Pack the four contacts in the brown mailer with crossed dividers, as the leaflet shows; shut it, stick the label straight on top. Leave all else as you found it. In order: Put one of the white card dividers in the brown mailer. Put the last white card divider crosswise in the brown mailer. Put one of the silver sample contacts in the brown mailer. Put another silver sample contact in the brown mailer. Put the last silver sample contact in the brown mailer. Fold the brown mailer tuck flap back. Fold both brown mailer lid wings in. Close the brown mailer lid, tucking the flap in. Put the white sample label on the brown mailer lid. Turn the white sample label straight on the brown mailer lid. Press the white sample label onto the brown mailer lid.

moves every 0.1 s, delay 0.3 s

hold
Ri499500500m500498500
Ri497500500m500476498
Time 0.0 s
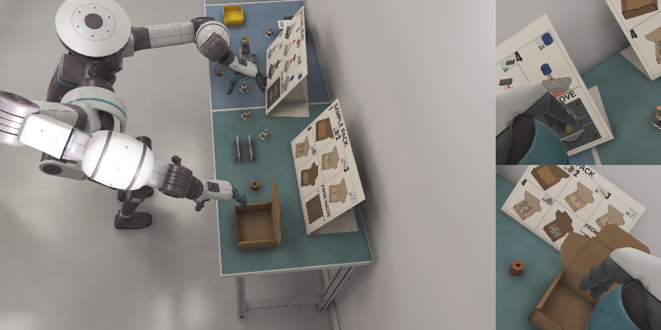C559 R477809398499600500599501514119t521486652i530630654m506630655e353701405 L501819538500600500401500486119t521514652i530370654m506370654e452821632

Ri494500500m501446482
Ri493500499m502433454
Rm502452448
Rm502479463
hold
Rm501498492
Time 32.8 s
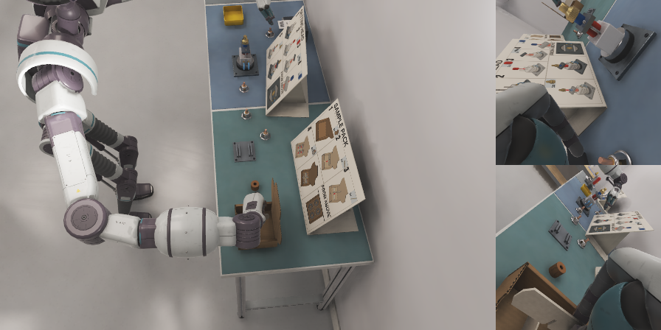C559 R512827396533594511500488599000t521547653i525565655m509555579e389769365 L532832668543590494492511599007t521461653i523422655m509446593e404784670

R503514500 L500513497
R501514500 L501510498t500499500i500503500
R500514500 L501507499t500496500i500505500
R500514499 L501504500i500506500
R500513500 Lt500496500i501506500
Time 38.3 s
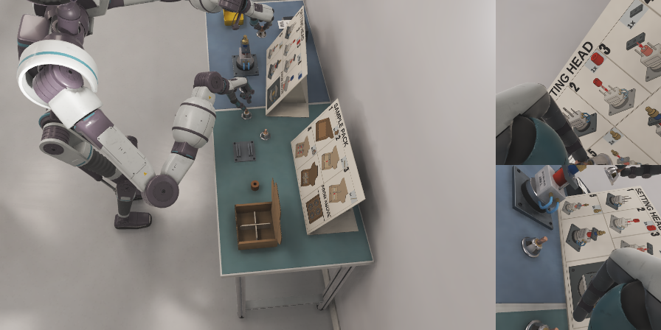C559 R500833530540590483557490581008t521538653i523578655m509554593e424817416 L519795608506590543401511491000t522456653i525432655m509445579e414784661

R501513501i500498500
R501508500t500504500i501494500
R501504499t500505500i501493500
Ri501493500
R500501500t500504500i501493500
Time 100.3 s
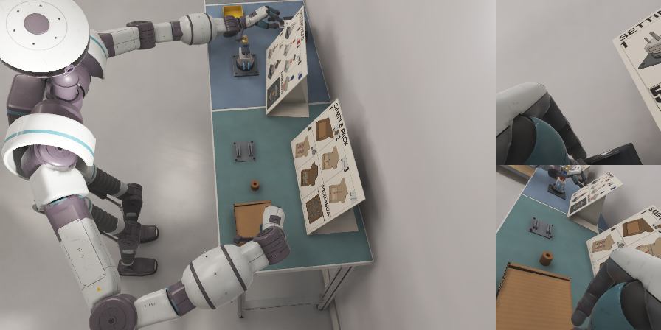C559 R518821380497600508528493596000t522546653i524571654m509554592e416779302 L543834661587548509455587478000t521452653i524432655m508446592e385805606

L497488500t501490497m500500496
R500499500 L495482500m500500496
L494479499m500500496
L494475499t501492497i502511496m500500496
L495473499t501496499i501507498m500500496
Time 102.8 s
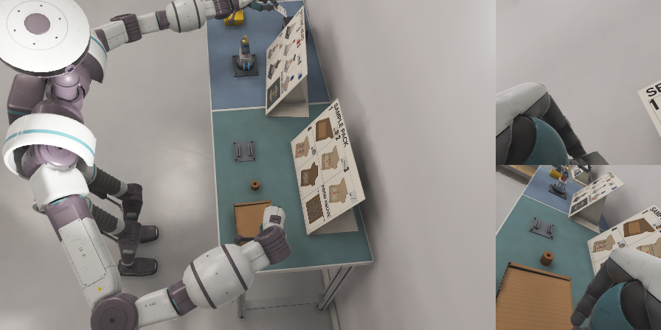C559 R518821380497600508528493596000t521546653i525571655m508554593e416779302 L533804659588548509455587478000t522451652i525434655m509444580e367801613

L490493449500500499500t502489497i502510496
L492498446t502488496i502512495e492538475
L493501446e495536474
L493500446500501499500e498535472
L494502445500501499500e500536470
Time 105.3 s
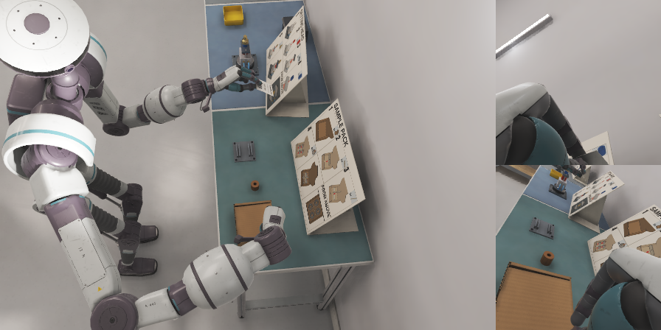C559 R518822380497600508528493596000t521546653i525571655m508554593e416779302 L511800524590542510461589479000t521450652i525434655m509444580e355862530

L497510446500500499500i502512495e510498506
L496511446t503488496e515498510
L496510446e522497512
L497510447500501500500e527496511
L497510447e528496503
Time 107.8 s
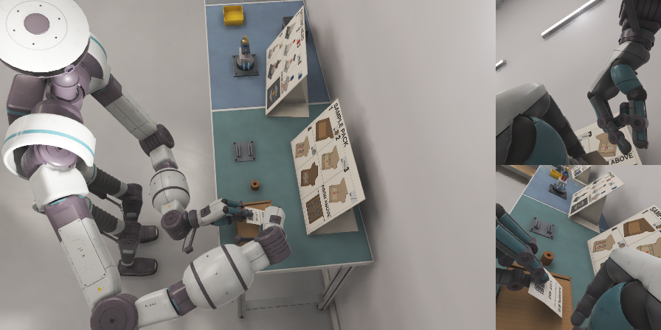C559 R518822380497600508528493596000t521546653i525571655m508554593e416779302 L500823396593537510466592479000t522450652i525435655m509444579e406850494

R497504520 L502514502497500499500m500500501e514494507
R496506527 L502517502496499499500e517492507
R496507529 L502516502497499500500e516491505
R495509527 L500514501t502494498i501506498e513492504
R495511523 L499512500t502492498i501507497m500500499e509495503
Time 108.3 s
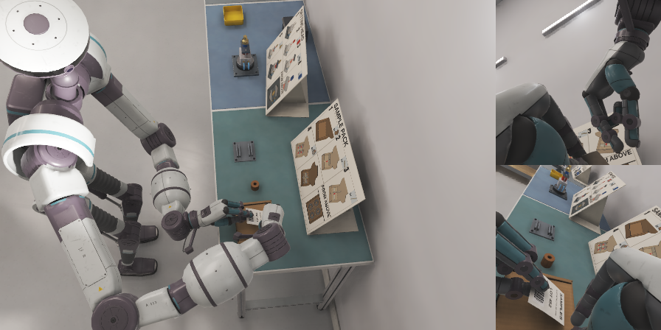C559 R517822384497600508528493596000t521546653i525571655m508554593e417780303 L500826396593536509466591477000t522450653i525434655m509444579e409849495

R495516515 L499507499t501495498i500504498e505497501
R497519507 Lt502495499
R499516501 L500500500499500500500m500500501
R499513500 Lt502496499
R500510500
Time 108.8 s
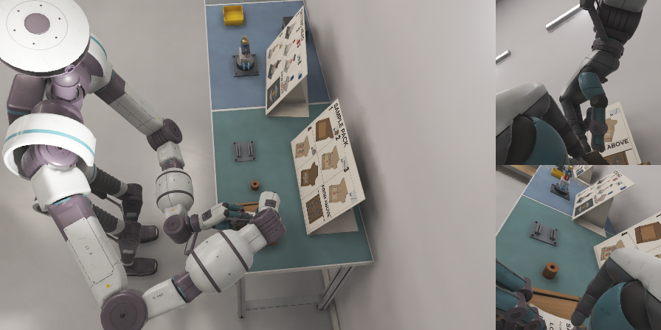C559 R515828397497600508528493596000t521546653i525571655m508554593e420784306 L500833396593536508467591475000t522450653i525434655m509444579e415845497

R500509500
R500506500
hold
hold
R500505500 Lt501498499i500503499
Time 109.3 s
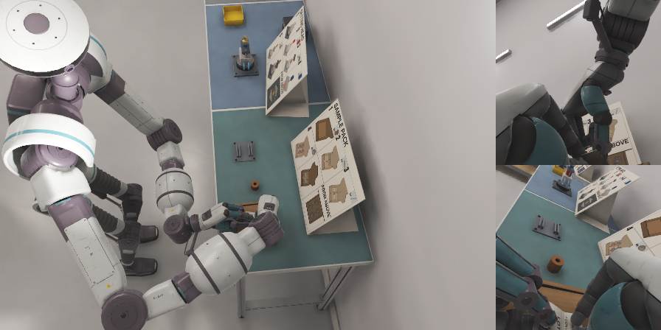C559 R515834397497600508528493596000t522546653i525571655m508554593e419787307 L500833396593536508467591474000t522450653i525433655m509444580e415845497

Lt500499500i500501500
Rt499499501 Lt500501500i500499500
hold
Lt500501500i500499500
Lt501501500i500498500
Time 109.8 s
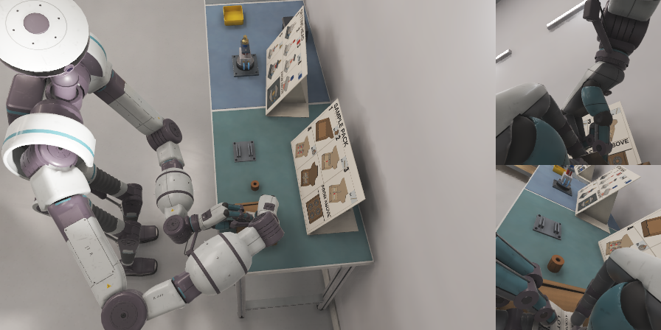C559 R515834397497600508528493596000t522546653i525571655m508554593e419787307 L500833396593536508467591474000t522451653i525433655m509444580e415845497

Lt500505500i499495500
Lt500509500i499492500m500501506
Rt499498500 Lt500510500m500500505
Lt500510500m500501508
Lt500509501m500499505
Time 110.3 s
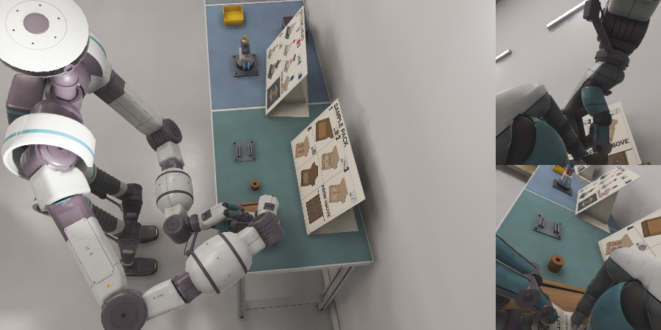C559 R515834397497600508528493596000t522547653i525571655m508554593e419787307 L500833396593536508467591474000t522453653i525431654m509444580e415845497

R500505500 Lt500509501i500499500m500500503
L499503499t500509501m500500503
L499502500t500510501m500500502e506497502
L498502500t499510502m500500502e510494504
L497502500m500500502e510494504
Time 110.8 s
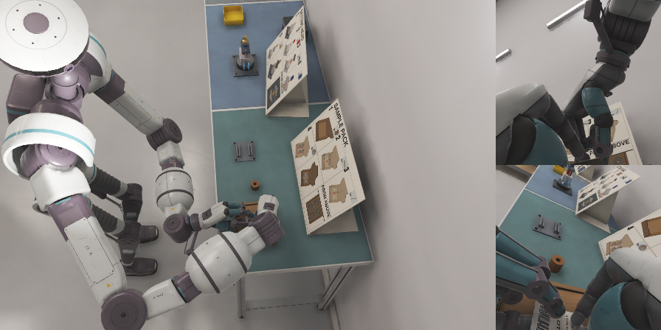C559 R515834397497600508528494596000t522546653i525571655m508554593e419787307 L501832397593537508466590473003t522458652i524424655m509445589e415845497

Rt498498501 Le507495502
L497503499t498507501m500501502
L496503499
Lt497506501
L496503499
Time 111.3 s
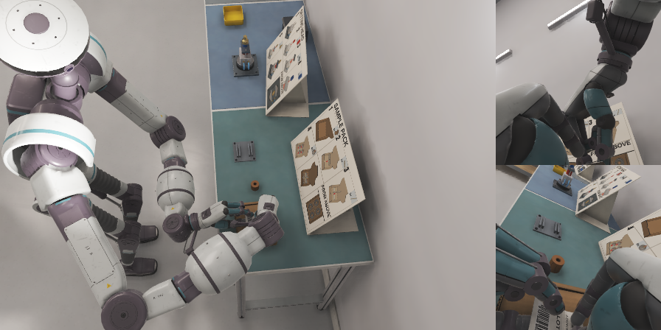C559 R515834397497600508528493596000t522546653i525571655m508554593e419787307 L500831397593537508467590473006t523461653i524424655m509445592e419843499

Rt497497500 L495503499
L495503499t497505501
L495503499
Rt496497501 L494503499t496504500
L494503499
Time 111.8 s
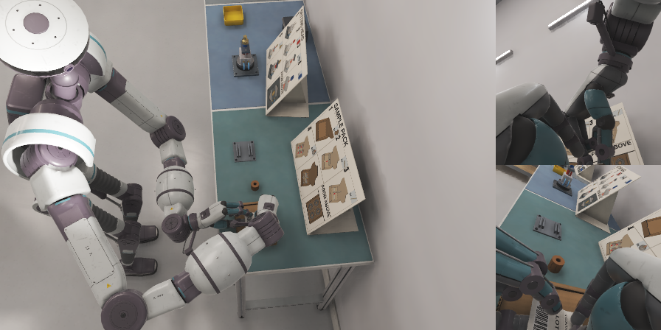C559 R515834397497600508528493596000t523546653i525571655m508554593e419787307 L499831397593536508467590473007t522462654i524424655m509446593e419843499

Rt495497501 L496503499t497504500
hold
Rt496496500
Lt499504500
hold
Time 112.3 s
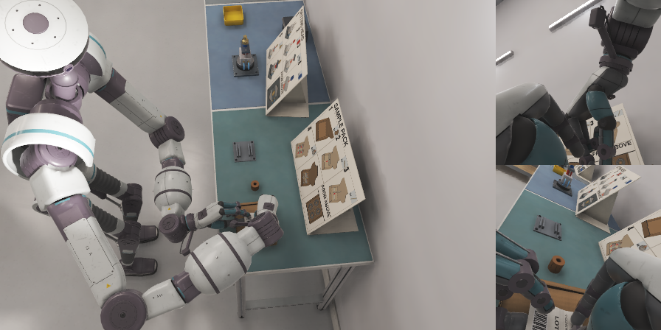C559 R514834397497600508528493596000t522546653i525571655m508554593e419787307 L496831397593536508467591473006t520461653i524424655m509446593e418843499

R500505499t495496501 L500503500t500503501
R498505499 L499502500
R495505498 L497502499
R494505498 L495501499t501503500
R494505498 L492500499t501502500
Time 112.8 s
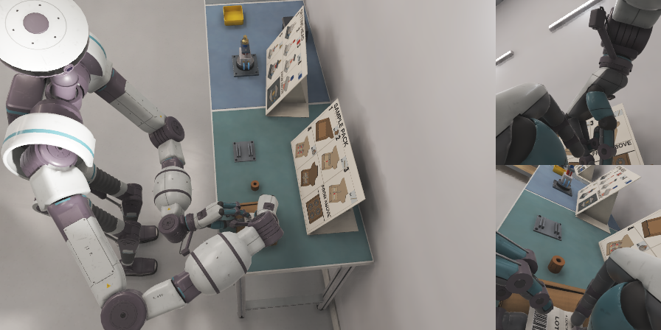C559 R514834397497600508528493596000t522546653i525571655m508554593e419787307 L496831397593536508467590473006t520461653i524424655m509446593e418844499

R493505499t501493502 L486498498e498502500
R492505499t503492502 L481496500t500505500i499496500e497503502
R492505498t505492502 L479494505t500506500i499493500e495504506
R492505498t507492503 L478492513t500504500
R492505499t508491503 L476488522e482511520
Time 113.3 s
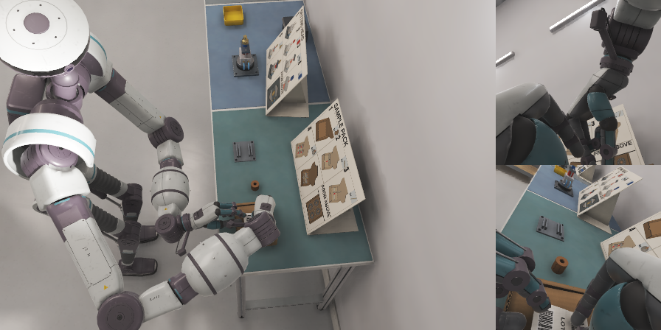C559 R512835397497600508528493596000t516548652i525571655m508554593e416786305 L492831396593536508467591474008t521463653i524424655m509446593e416844499

R492506499t508492503 L474486528e474516523
R491506499 L473485529
R492506499t505494502 L476487526
R492506499 L482490520
R493506499 L489494512
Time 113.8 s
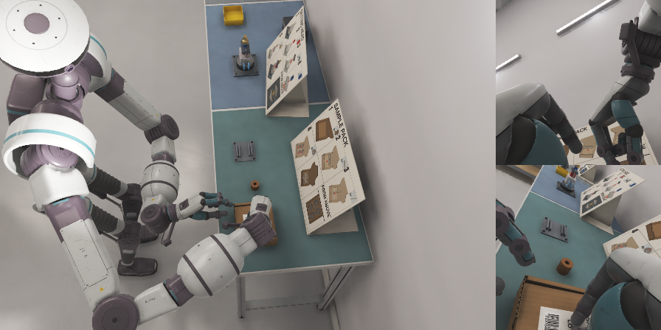C559 R508834396498600508528493596000t520545653i525571655m508554593e414785303 L480826405593537508466590474016t521468653i523417655m509446593e409849507

R492506499t503496501 L495497505
R492506498t503496500
R492506499
R492505499t502496500
R492505499
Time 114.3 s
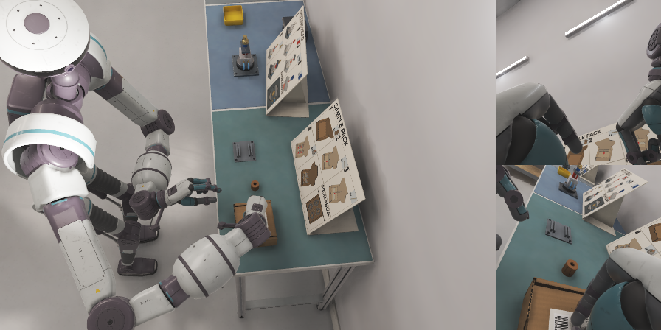C559 R505834396498600508528493596000t522544654i525571655m508554593e411784302 L471821414593537508466590474016t521468653i523417655m509446593e405852516

R493505499
Rt501497502
R498504500
hold
R499501500
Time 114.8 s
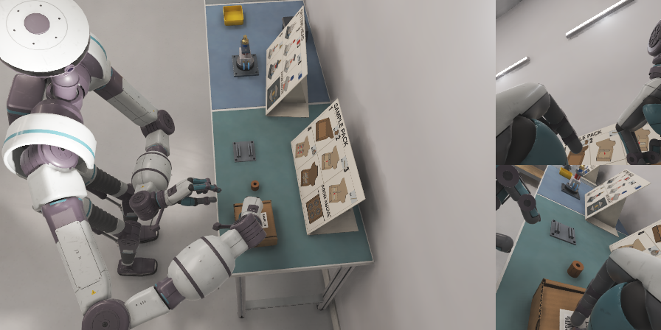C559 R502835396497600508528493596000t523545653i525571655m508554593e409782300 L471821414593536508467591474016t521468653i523417655m509446593e405852515

R498492500t500497501
R498482496t500495500i499503500
R500474490t499495499i499506500e497484493 L500500500
R501473481t499493499i499509500
R503474470t499492499i499510500
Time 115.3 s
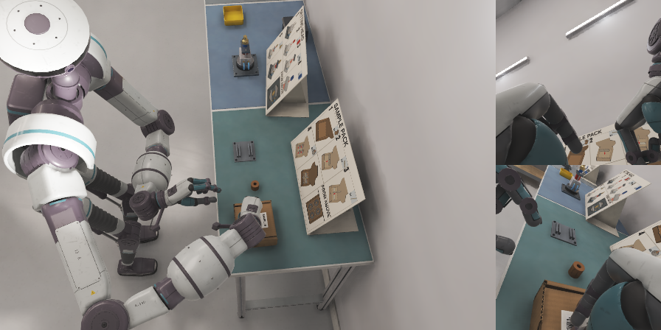C559 R501834395497600508528493596000t523544654i525571655m508554593e408782300 L471821414593536508467591474016t521468653i523417655m509446593e405852515

R504476464
R504477464
R504480469
R503486478
R502492486
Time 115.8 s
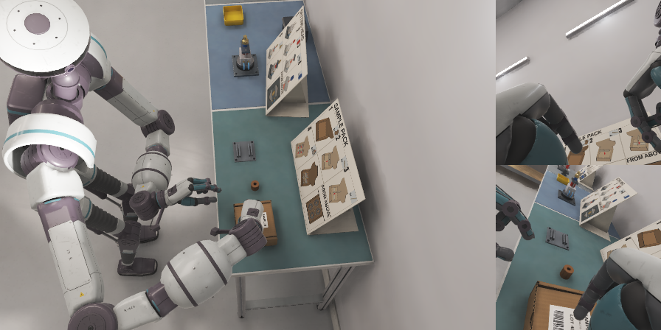C559 R502821386498600508528493596012t522535653i523581655m508554593e404773295 L471821414593536508467591474016t521468653i523417655m509446593e405852515

hold
R500499499
hold
hold
R504506509t499504500i500496500
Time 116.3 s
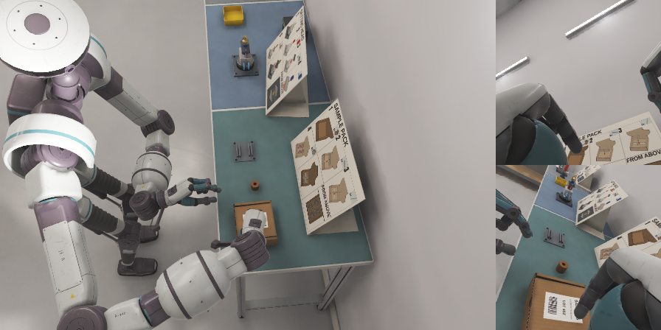C559 R503813373497600508528493596015t522533653i523583655m508554593e401769293 L471821414593536508467591474016t521468653i523417655m509446593e405852515

R509512518t499505500i500494500
R515519528t500505500i501494500
R520522533t500504500i501494500
R521524537t500504500i501494500e528522521
R519523536i500494500
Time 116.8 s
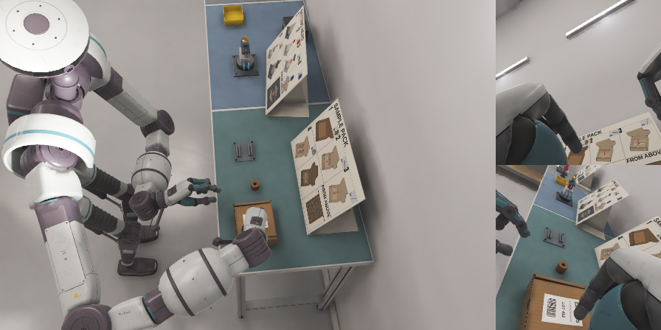C559 R504815377497600508528493596011t521535653i523580655m508554593e404772295 L471821414593536508467591474016t521468653i523417655m509446593e405852515

R514521528t500504500
R509520520t500504500
R505518509t500504500
R502516503t500501500i500498499
R500513500t500504499i501495498m500500498
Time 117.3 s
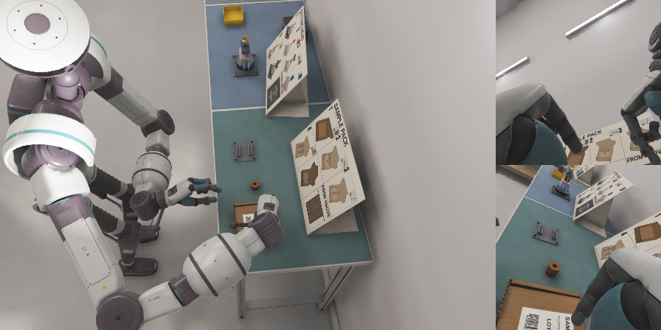C559 R515827394496600508528493596001t521541653i524571655m508554593e418783305 L471821414593536508467591474016t521468653i523417655m509446593e405852515

R499510500t500502500i500501500m500500501
Rm500500501
Rm500500501
Ri500501500
Rt500499501
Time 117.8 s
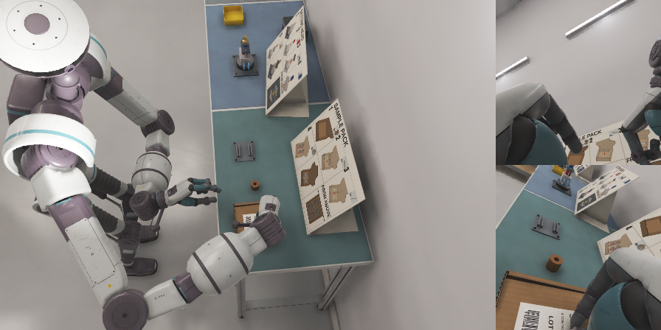C559 R516834397497600508528493596000t522545653i525567654m508554592e419787307 L471821414593536508467591474016t521468653i523417655m509446593e405851515

hold
R500504500
hold
hold
R500494500
R499484498t500496500i500502500
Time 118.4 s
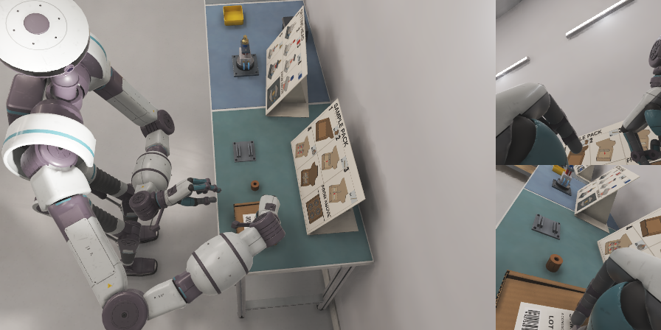C559 R516834396497600508528493596000t522547653i524571655m508554593e419787307 L471821414593536508467591474016t521468653i523417655m509446593e405852515

R496475490t500494499i499505500
R491474481t500492499i499508500
R485475470t500490500i499510500
R481476461t500489500i499511500
R481476457t500489500i498511500e470471476
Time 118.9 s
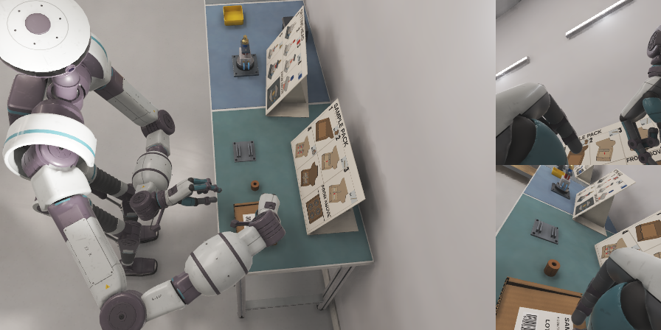C559 R515827394497600508528493596001t521542653i524574655m508554593e418785306 L471821414593536508467591474016t521468653i523417655m509446593e405852515

R481477458t500488500i498511500e471469478
R482478461
R483480464
R487483471i500502500
R491489480
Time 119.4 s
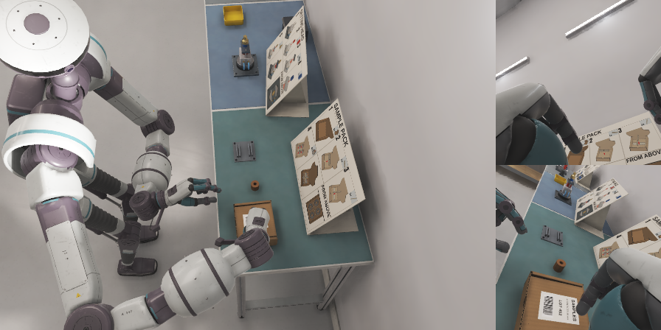C559 R505814373498600508528493596026t521526653i522590655m508554593e404771295 L471821414593536508467591474016t521468653i523417655m509446593e405851515

R496495490
hold
hold
hold
hold
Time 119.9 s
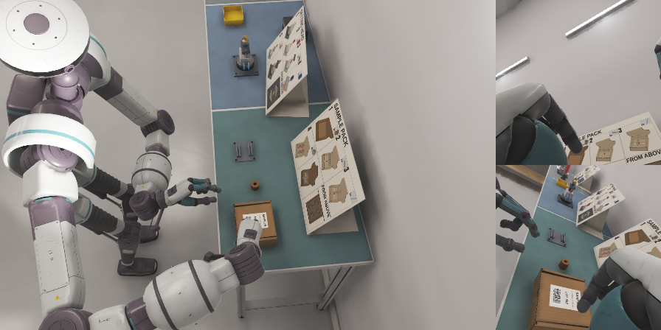C559 R499807362498600508528493596031t521523653i522593655m508554593e395761289 L471821414593536508467591474016t521468653i523417655m509446593e405852515

hold
hold
hold
hold
hold
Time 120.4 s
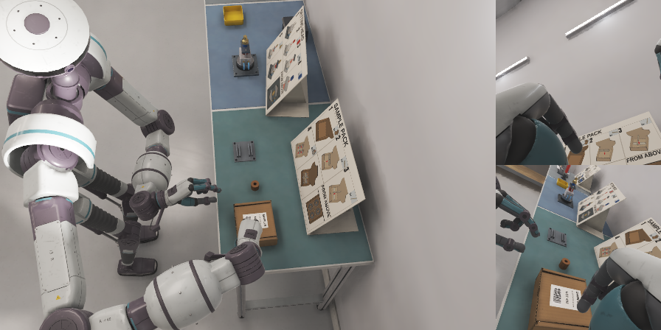C559 R499808362497600508528493596031t521523653i522593655m508554593e395762289 L471821414593536508467591474016t521468653i523417655m509446593e405852515

hold
hold
hold
hold
hold
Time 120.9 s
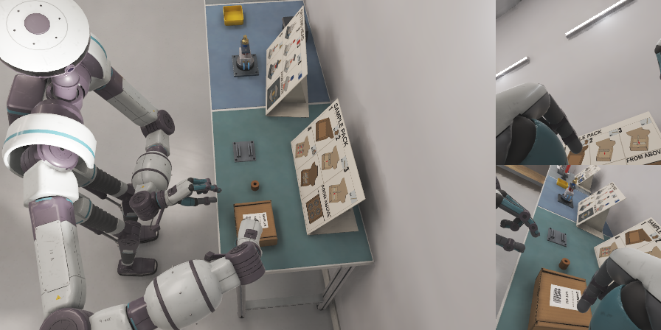C559 R499808362497600508528493596031t521523653i522593655m508554593e395762289 L471821414593536508467591474016t521468653i523417655m509446593e405852515

done
